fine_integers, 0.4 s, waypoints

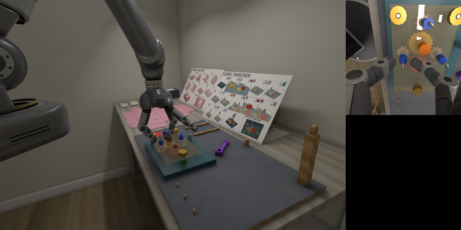R 396 -182 103, 0 0 -100, 79 -61 1, 27, tips 0 -27 176, 30 124 158, 0 24 178, -30 124 157. Base. Camera -63 -547 374, 79 52 -32, 53 -85 -8
39601,-18200,10323,28181,13789,53,2746,0,-2687,17615,3034,12409,15760,0,2388,17848,-3035,12389,15749,0,0,0

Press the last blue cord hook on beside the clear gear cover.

39615,-18210,10929,28084,14123,104,2737,0,-2755,17632,3034,12503,15662,0,2424,17754,-3034,12485,15751,1,-2,-6
